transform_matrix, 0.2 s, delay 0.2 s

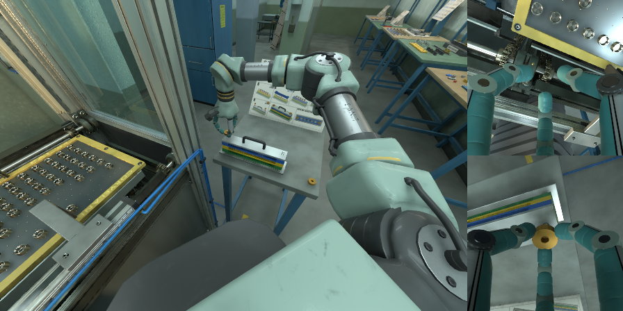R 576 -248 116, 0 0 -100, 99 -14 0, 24, tips 0 -21 146, 17 11 146, -17 9 146. L 349 471 225, 0 0 -100, 100 2 0, 32, tips 0 24 147, 21 -12 147, -20 -12 147. Base. Head -27 47. Camera 97 -35 532, 61 -31 -73, -45 -89 0
right matrix: 0.139 0.990 -0.004 0.576 0.990 -0.139 -0.004 -0.248 -0.005 -0.003 -1.000 0.116; gripper: 0.024; thumb: 0.000 -0.021 0.146; index: 0.017 0.011 0.146; middle: -0.017 0.009 0.146
left matrix: -0.021 1.000 -0.004 0.349 1.000 0.021 -0.003 0.471 -0.003 -0.004 -1.000 0.225; gripper: 0.032; thumb: 0.000 0.024 0.147; index: 0.021 -0.012 0.147; middle: -0.020 -0.012 0.147
base: 0.000 0.000 0.000
head: -0.468 0.821

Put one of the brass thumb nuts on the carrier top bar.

right matrix: 0.139 0.990 -0.003 0.577 0.990 -0.139 -0.004 -0.249 -0.005 -0.002 -1.000 0.104; gripper: 0.010; thumb: 0.000 -0.015 0.143; index: 0.008 0.006 0.142; middle: -0.007 0.004 0.141
left gripper: 0.031; middle: -0.020 -0.011 0.146
base: 0.000 0.000 0.001
